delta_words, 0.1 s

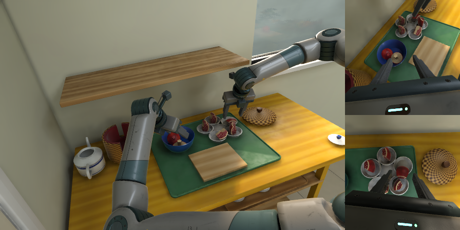R 237 601 910, -5 91 42, 99 0 11, 70. L -34 538 716, 33 78 53, 85 0 -53, 70. Base. Camera 697, -5 53 84, 99 10 0

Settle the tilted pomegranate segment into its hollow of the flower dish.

R down 9 away 5 tipaway 1 L right 0 tipaway 0 close 1 B500500500
